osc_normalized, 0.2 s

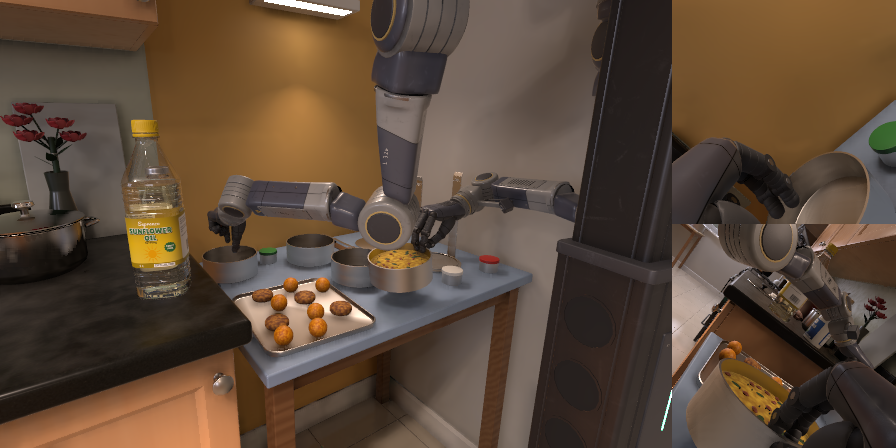R 334 10 115, -4 49 -87, -8 87 49, 0, tips 15 46 122, 24 56 125, 7 59 125, -10 40 59, -21 40 54. L 543 430 112, 37 4 -93, -92 -10 -38, 25, tips 15 -27 124, 24 -67 125, 6 -67 125, -10 -40 66, -22 -39 60. Base. Camera -395 501 403, 91 -33 -26, -35 -94 0

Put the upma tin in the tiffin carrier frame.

[0.052, 0.068, 0.212, -0.002, -0.006, -0.130, 1.00, 0.000, -0.001, 0.010, 0.000, 0.000, 0.000, 0.000, 0.000, 0.000, 0.001, 0.005, -0.008, -0.002, 0.005, -0.006, 0.000, 0.000, 0.000, 0.000, 0.000, 0.000, 0.48, 0.000, 0.000, 0.000, 0.000, 0.000, 0.000, 0.000, 0.000, 0.000, 0.000, 0.000, 0.000, 0.000, 0.000, 0.000, 0.000, 0.000, 0.000]
